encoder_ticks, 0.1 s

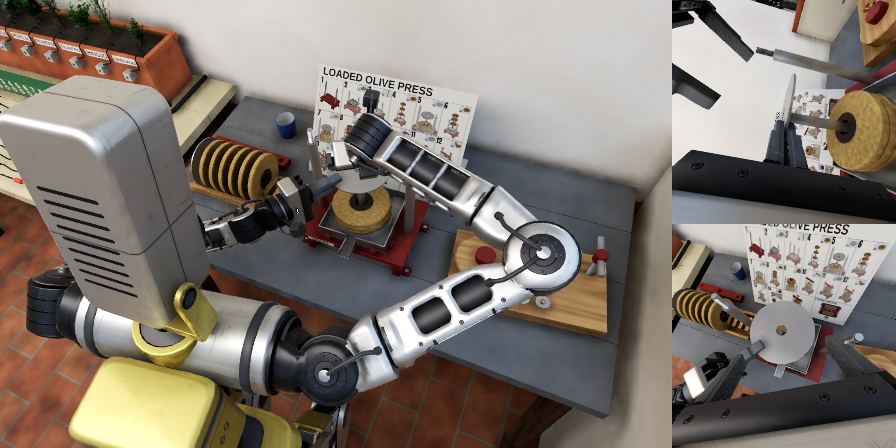R joints 125 56 -103 120 -90 69 46, 461 -170 342, 54 20 -82, 35 -94 0, 110. L joints 42 21 -66 114 -13 -37 147, 473 -103 256, 71 -70 -1, 0 0 -100, 3. Torso joints 390. Base. Camera -142 -334 999, 55 22 -81, 25 -96 -9
3467,2688,875,3418,1022,2831,2575,110,2526,2282,1302,3349,1902,1630,3719,3,390,0,0,2048

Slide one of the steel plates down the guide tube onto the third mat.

3467,2688,875,3419,1022,2831,2575,110,2504,2287,1308,3353,1881,1643,3720,0,390,0,0,2048
